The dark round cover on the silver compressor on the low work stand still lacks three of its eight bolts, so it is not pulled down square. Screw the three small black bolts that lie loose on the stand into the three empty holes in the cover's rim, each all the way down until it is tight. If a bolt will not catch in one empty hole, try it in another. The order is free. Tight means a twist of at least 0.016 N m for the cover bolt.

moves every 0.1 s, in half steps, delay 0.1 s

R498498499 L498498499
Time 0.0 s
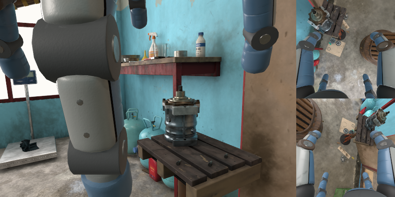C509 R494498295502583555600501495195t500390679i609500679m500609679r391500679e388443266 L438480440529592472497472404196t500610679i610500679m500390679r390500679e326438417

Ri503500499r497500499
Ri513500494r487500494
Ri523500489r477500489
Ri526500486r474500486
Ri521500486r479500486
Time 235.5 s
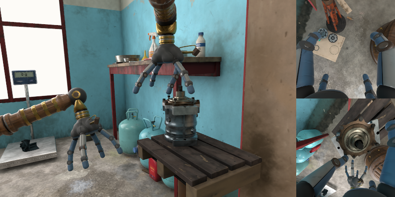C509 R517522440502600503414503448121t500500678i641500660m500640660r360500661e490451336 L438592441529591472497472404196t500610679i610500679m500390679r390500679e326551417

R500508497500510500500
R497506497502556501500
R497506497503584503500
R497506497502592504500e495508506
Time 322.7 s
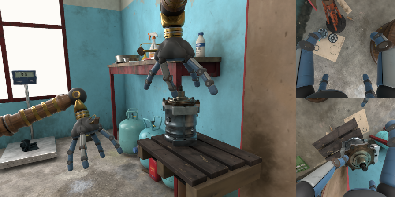C509 R520521412502600501565498576121t500500678i641500660m500640660r360500661e502454308 L438592441529591472497472404196t500610679i610500679m500390679r390500679e326552416

R498498499498406499500e499496504
R498498499500406497500
R500498497500406497500e502490501
R500498497497406497500
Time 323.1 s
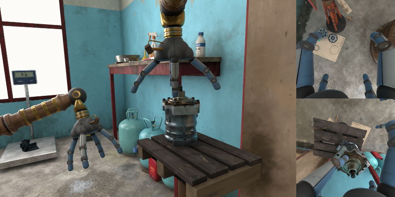C509 R520521412502600502498498600121t500500678i641500660m500640660r360500661e502453308 L438592441529591472497472404196t500610679i610500679m500390679r390500679e326551416

R501496498497406497500
R498498499498406499500e499496504
R498500499500408497500
R498498499500408497500
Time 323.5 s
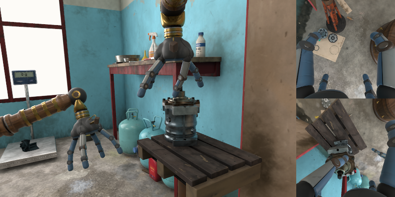C509 R520521412502600502432500574121t500500678i641500660m500640660r360500661e503451308 L438592441529591472497472404196t500610679i610500679m500390679r390500679e326552416

R497500497498408499500e499498504
R500498497497410497500 Le500498506
R500498497498410496500e500494500
R498500499500410497500
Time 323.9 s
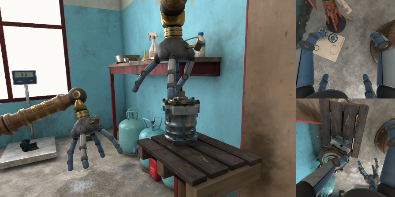C509 R520521412502600502401502512121t500500678i641500660m500640660r360500661e503450308 L438593441529592472497472404196t500610679i610500679m500390679r390500679e326551417

R501494498498410499500e499494504
R500496497498408499500
R498498499500410497500
R498506499500440497500e499502507
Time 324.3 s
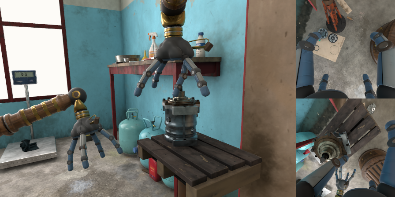C509 R520521412502600502417503445121t500500678i641500660m500640660r360500661e503449307 L438592441529591472497472404196t500610679i610500679m500390679r390500679e326551417

R500510497500482500500
R498508499502530501500
R500504497502570501500
R500504497502588501500e499506504
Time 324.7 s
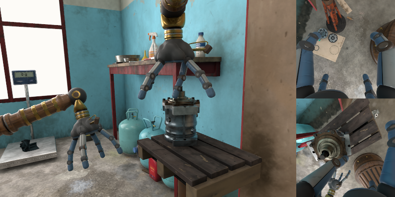C509 R520522412502600503417503444120t500501678i641500660m500640660r360500661e503450307 L438592441529591472497472404196t500610679i610500679m500390679r390500679e326551417

R498504499502594501500
R497504497502594501500e499508502
R497504497503594503500
R500502497502594504500e498510506
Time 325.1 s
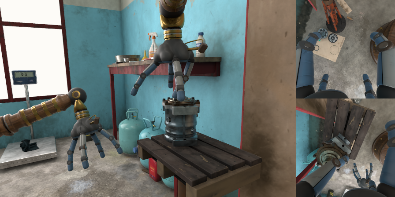C509 R520522412503600503401503510119t500502678i641500660m500640660r360500661e503450307 L438592440529592472497472404196t500610679i610500679m500390679r390500679e326552417

R500502497502592504500
R497504497502592501500e498508506
R497504497502592501500
R498502499503594503500e499506504
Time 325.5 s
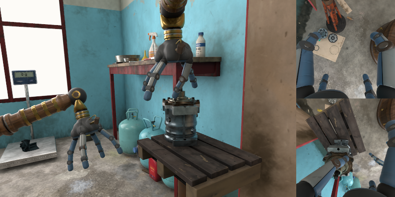C509 R520522412503600502431501573119t500502678i641500660m500640660r360500661e502452307 L438592440529591472497472404196t500610679i610500679m500390679r390500679e326551417

R498502499502596504500
R498502499500596503500
R498502499502596501500e498508506
R498502499502594501500
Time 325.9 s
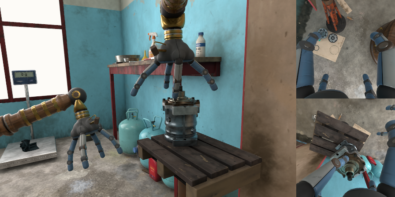C509 R520522412502600501497499600119t500502677i641500660m500640660r360500661e502453308 L438592441529591472497472404196t500610679i610500679m500390679r390500679e326552417

R498502499503594503500
R498502499503596503500e497514503
R497502497502594501500e499500504
R498502499502592501500e500490503
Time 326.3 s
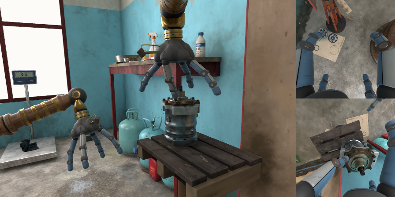C509 R520522412502600502564498576119t500502677i641500660m500640660r360500661e502455308 L438592441529592472497472404196t500610679i610500679m500390679r390500679e326551417

R498502499503590503500
R500502497503590503500
R500502497502594501500e497510503
R497502497502596501500
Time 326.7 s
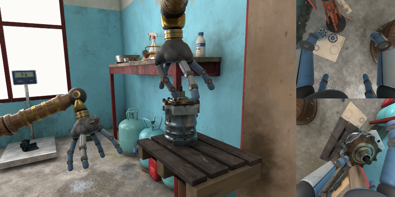C509 R520522412502600502598498517118t500502677i641500660m500640660r360500661e502455308 L438592441529591472497472404196t500610679i610500679m500390679r390500679e326552417

R497502497503596503500e499510502
R498502499503596503500
R498502499502596501500
R498502499502592501500e497510503
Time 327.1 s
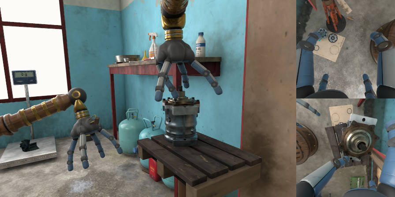C509 R520522412502600502584499446118t500503677i641500660m500640660r360500661e502457308 L438592440529591472497472404196t500610679i610500679m500390679r390500679e326551417

R498502499502562501500
R497502497502524501500
R497502497500504500500
hold
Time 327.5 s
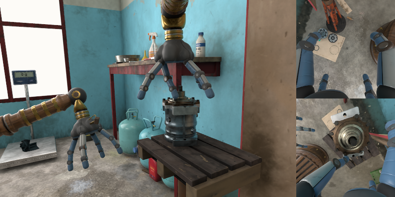C509 R520522412502600502559501419118t500503677i641500660m500640660r360500661e502458308 L438592441529591472497472404196t500610679i610500679m500390679r390500679e326552417

hold
R498496499
R498488499500496500500
R498488499500466500500
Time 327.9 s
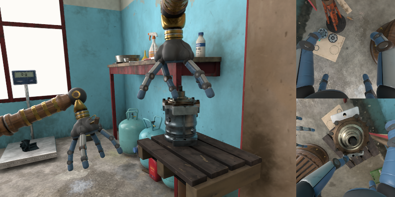C509 R520522412502600502559500420120t500501678i641500660m500640660r360500661e502458308 L438592441529592472497472404196t500610679i610500679m500390679r390500679e326552417

R498494499498428499500e499492504
R498498499500410497500
R498498499500406497500e502488501
R498498496498404499500
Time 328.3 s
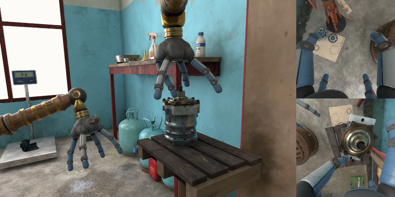C509 R520521412502600502592499461120t500500678i641500660m500640660r360500661e502456308 L438592441529591472497472404196t500610679i610500679m500390679r390500679e326551417

R498496499497404497500
R498498499497406497500e499490507
R498498499498406499500
R500498497498404499500
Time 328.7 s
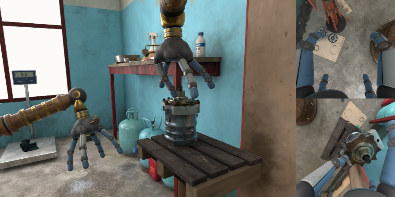C509 R520521412502600501594497533120t500500678i641500660m500640660r360500661e502454308 L438592441529592472497472404196t500610679i610500679m500390679r390500679e326552417

R500498497498404499500e499496504
R498498499498406499500
R498498499498406496500e500488503
R498500499498406496500
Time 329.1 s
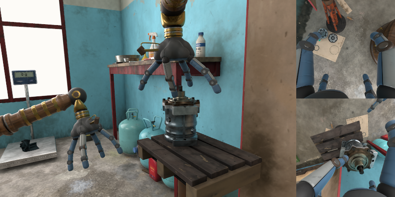C509 R520521412502600502548498588120t500500678i641500660m500640660r360500661e502453308 L438592441529591472497472404196t500610679i610500679m500390679r390500679e326551417

R501496498498406499500
R500498497498406499500e499498504
R498500499498404499500 Le503498500
R498498499498404496500e500490503
